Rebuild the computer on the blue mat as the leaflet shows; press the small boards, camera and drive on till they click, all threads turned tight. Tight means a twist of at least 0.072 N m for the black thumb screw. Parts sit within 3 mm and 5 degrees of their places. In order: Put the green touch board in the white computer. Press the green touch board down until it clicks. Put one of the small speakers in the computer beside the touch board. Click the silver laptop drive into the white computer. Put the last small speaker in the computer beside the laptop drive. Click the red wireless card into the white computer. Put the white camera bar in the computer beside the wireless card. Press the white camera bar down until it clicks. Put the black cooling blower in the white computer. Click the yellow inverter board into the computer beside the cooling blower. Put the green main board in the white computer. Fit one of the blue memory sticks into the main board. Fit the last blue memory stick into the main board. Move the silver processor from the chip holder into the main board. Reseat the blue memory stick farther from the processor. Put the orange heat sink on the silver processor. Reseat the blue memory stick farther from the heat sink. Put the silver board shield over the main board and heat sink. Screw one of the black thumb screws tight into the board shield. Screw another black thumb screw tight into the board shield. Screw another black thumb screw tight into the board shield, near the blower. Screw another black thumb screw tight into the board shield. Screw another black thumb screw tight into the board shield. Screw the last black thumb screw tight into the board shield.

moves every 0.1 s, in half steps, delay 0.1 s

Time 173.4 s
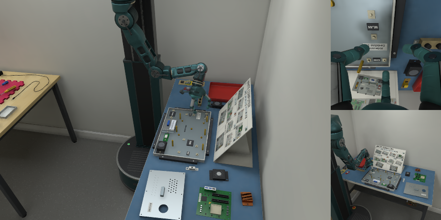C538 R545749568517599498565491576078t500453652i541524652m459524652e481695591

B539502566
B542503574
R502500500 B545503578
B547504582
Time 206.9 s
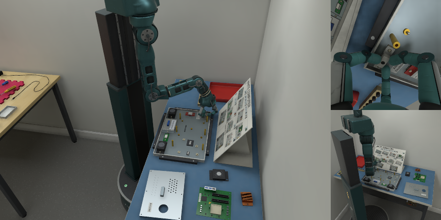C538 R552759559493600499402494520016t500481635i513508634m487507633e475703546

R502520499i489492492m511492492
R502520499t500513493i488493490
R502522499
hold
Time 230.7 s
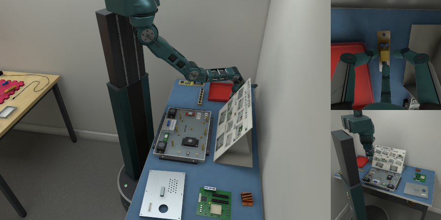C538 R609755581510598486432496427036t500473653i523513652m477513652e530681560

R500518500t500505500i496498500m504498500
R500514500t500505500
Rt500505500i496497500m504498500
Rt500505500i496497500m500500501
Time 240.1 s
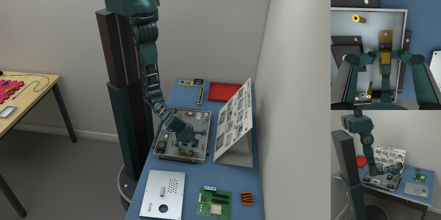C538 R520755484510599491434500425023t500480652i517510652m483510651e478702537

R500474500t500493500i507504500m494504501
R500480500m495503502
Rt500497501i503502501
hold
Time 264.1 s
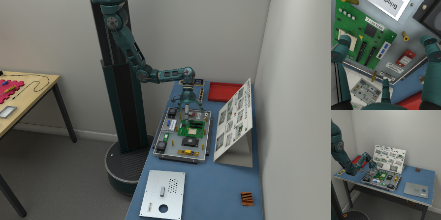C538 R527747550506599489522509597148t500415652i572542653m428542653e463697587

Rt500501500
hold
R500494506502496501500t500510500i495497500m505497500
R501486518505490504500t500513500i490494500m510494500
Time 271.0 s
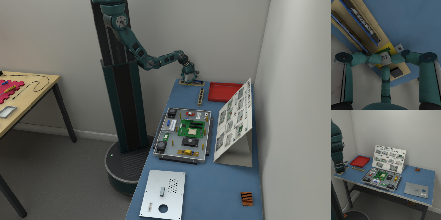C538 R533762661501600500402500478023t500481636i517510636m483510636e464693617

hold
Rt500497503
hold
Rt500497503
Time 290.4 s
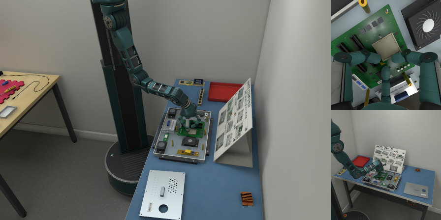C538 R525756528502598482405496469025t500479637i518510637m482510636e456697574

R504468510507484503500i499500499
R511478520513472505500i501501500
R517488533514456508500i502501501
R521496543514442508500
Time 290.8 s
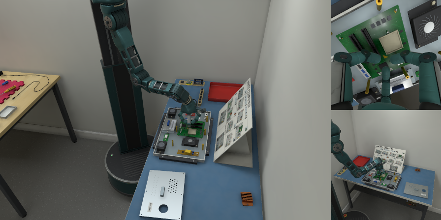C538 R526751531501599488410496456024t500479636i516509635m482510636e458696572

R525498554512430507500
R528500559511424505500
R529502562509420504500
R529502562507420503500
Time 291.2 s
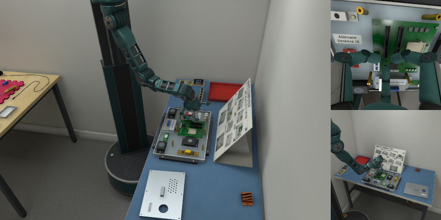C538 R531750542501600496443497418024t500479636i518510636m482510636e466692569

R530502562506420502500
R530502562504420502500
R532504563501420503500
R532504563500420500500
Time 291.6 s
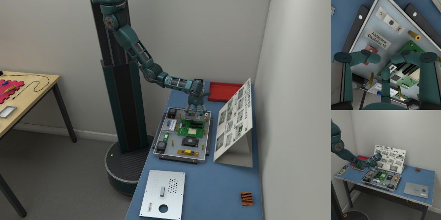C538 R537751555500600499497499400024t500479636i518510636m482510636e477686569

R533504561500420500500
R531506561501420498500
R529504562500420496500
R526502563500420494500
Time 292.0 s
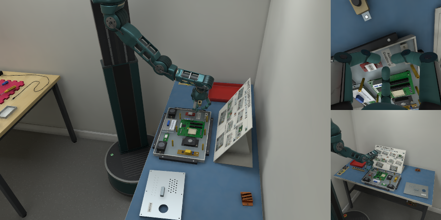C538 R544752568501600499552499414024t500479636i518510636m482510636e491677573

R522502563499420493500
R520500562497420492500
R515500563497420492500
R514498560497420492500
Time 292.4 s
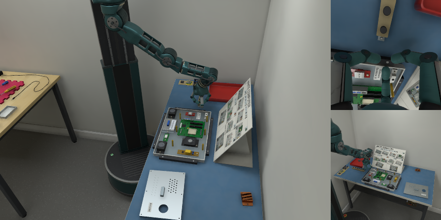C538 R549753581507600500590494456024t500479636i518510636m482510636e499670581

R510498560495420496500
R506498559494420500500
R502498559493420501500
R498498562492420503500
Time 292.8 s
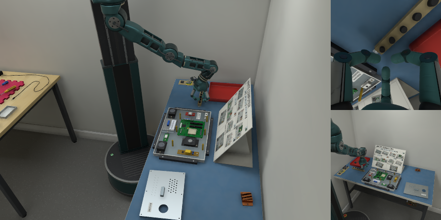C538 R551752593509600501599491512024t500479636i518510636m482510636e502668592

R493498564493420506500
R491498563493420506500
R487498564494420508500
R483498567496420509500
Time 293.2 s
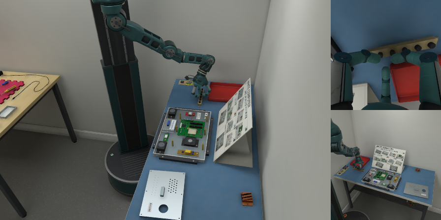C538 R549752606505600500577496564024t500479636i518510636m482510636e500669604

R482498569498420506500
R481500568498420504500
R479500567499420502500
R479498567500420500500
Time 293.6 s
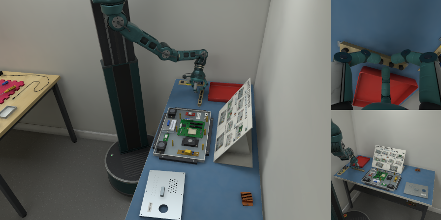C538 R545752620500600500530500595024t500479636i518510636m482510636e492676614

R477500566500420500500
R477500566500420500500
R474502567500420500500
R474502567500420500500
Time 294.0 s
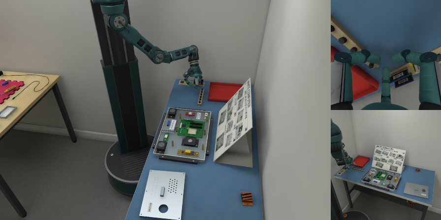C538 R541751633500600499474501596024t500479636i518510636m482510636e481684619

R472502568499420502500
R472500568499420502500
R472502567497420501500
R474504567497420501500
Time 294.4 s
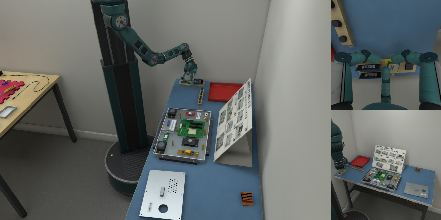C538 R535752647499600498426501567024t500479636i518510636m482510636e471689621

R475510565495420502500
R480514563492422503500
R485520557491432505500
R493524549491442507500
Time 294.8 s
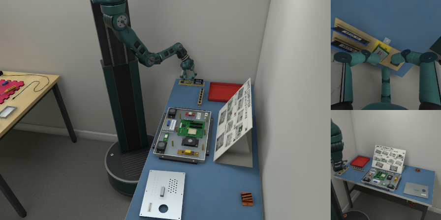C538 R531754660500600492401501517024t500479636i518510636m482510636e465691623

R498532536490456509500
R503534529491470507500
R502528527494484504500
R499524523
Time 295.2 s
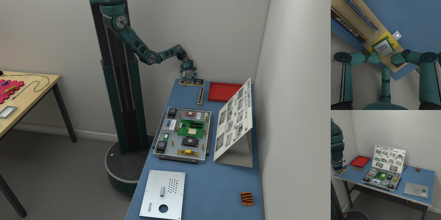C538 R531759664499599489401497489024t500479636i518510636m482510636e467689626

R499516523488498504500
hold
R499510519
hold
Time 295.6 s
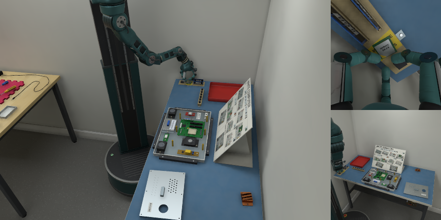C538 R531761665499600493401498488024t500479636i518510636m482510636e467689624

hold
R496500509
R495490502
R495476496
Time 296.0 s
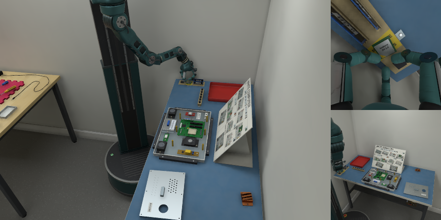C538 R530761665498600493401497488024t500479636i518510636m482510636e466690624

R494460493
R494442484
R494436472
R492444458
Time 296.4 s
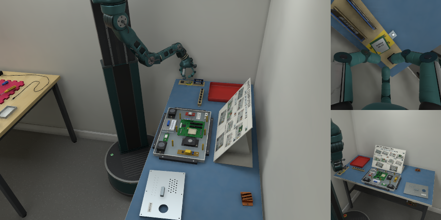C538 R529752663498599487401496487024t500479636i518510636m482510636e465691623

R493454454
R491468459
R494478467
R495490481
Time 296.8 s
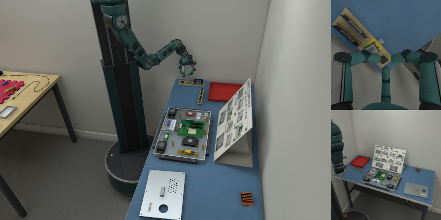C538 R528744654497599485401496488024t500479636i518510636m482510636e462694618

R498496495
hold
hold
hold
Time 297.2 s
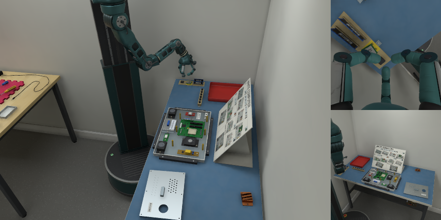C538 R527743652497599485401495488024t500479636i518510636m482510636e461694617

Rt500493506i506504506m494504506
Rt500477515i523513516m477513516
Rt500453517i540523517m460523517
Rt500448510i547527510m453527510
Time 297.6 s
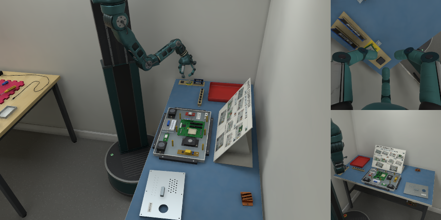C538 R527743652497599485401495488053t500465647i530517648m470517648e461694617

Ri532519502m468519502
Rt500482498
Rt500491498i508504498m493504498
Rt500495499
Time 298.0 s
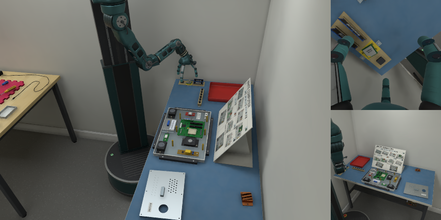C538 R527743652497599485401495488143t500420653i569540654m431540654e461694617

Rt500498500m497502499
Rt500499500
Rt500506500i498499500m502499500
Rt500511500i493496500m507496500
R500496500t500512500i490494500m510494500
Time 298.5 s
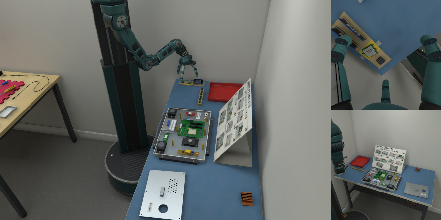C538 R527743652497599485401495488147t500419653i572541653m429541653e461694617

R503492499502498501500t500509499i491495499m509495499
R509486499504498500500t500506499i491495499m509495499
R523486501507496499500t500505500i491495500m510495500
R539490501509492499500t500505500i490494500m511494500
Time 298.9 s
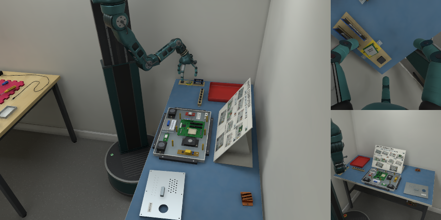C538 R528741653497599487401496487120t500431652i559534652m441534652e462694617

R548496500511490500500t500506500i490494500m511494500
R548502500511490500500t500507500i490494500m510494500
R547506502509490499500t500508500i490494500m511494500
R547508502507490499500t500508500i490494500m511494500
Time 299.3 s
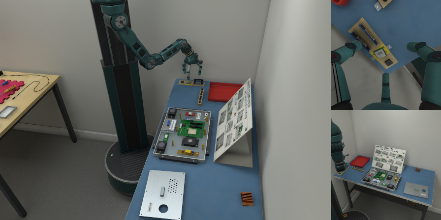C538 R538741653498600493402496480097t500439652i548527653m453527652e467692617

R545512501507490499500t500508500i490494500m510494500
R543516501507490499500t500508500i490494500m510494500
R539524501507490499500t500509500i490494500m510494500
R532528500505492498500t500512500i489494500m510494500
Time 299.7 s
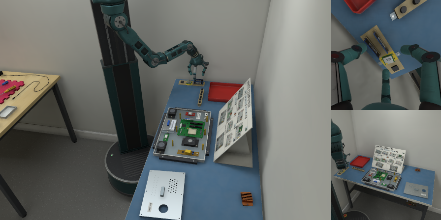C538 R547743653499600498404498473072t500449652i536521653m466520653e473689617

R520526499t500512500i489494500m510494500
R508520501t500512500i489494500m510494500
R502512501t500512500i489494500m511494500
R500506500t500512500i490494500m506496500
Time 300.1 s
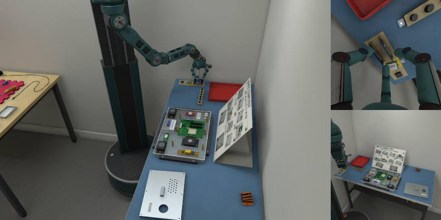C538 R551749654499600499405499470044t500463653i524514653m477513653e476687617

Rt500512500i495497500m505497500
Rt500512500i496498500m503498500
Rt500502499i496497498m504497498
Rt500504498i492495496m509495496
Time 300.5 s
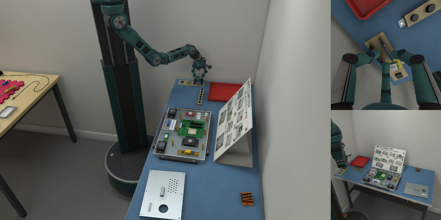C538 R551749654499600499405499470023t500478653i516509653m484510653e476687617

Rt500504500i500500499m501500500
Rt500504500i498499500m501499500
Rt500505499i496498499m503498499
R500504500t500501500i503501501m497501501
